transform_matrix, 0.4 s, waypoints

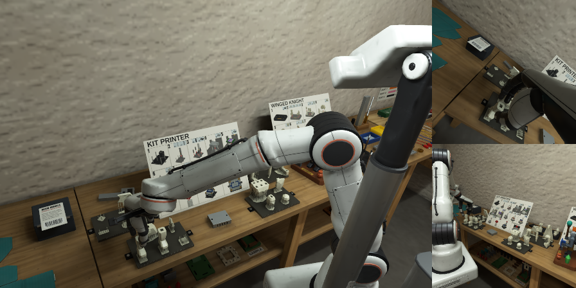R 329 556 107, 0 0 -100, 95 31 0, 33, tips 21 39 177, 34 93 178, 9 94 178, -14 57 94, -30 55 84. Base. Camera -382 518 853, 83 -22 -51, -22 -97 6
matrix: -0.305 0.952 0.000 0.329 0.952 0.305 -0.002 0.556 -0.002 0.000 -1.000 0.107; gripper: 0.033; thumb: 0.021 0.039 0.177; index: 0.034 0.093 0.178; middle: 0.009 0.094 0.178; ring: -0.014 0.057 0.094; little: -0.030 0.055 0.084
base: 0.000 0.000 0.000

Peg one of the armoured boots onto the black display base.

matrix: -0.305 0.952 0.002 0.330 0.952 0.305 0.000 0.556 0.000 0.002 -1.000 0.096; index: 0.034 0.094 0.178; ring: -0.014 0.057 0.095
